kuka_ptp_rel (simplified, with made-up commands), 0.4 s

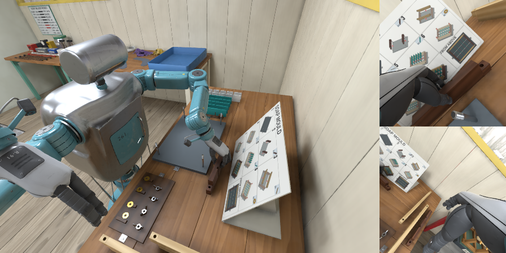R joints 113 72 -41 110 90 -115 34, 414 -387 367, 0 0 -100, 100 0 0, 96, tips 15 -12 123, 21 106 124, 4 106 125. L joints 101 22 -98 99 51 -73 81, 579 41 48, 0 0 -100, -100 8 0, 14, tips 15 -32 127, 22 -61 127, 1 -61 126. Torso joints 213. Base. Camera 688 -450 660, -33 70 -63, 92 38 -7

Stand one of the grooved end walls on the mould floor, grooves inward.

L: PTP_REL {A1 3.95, A2 0.51, A3 3.67, A4 0.82, A5 5.11, A6 -3.57, A7 -2.85}
L: GRIP(0.4)
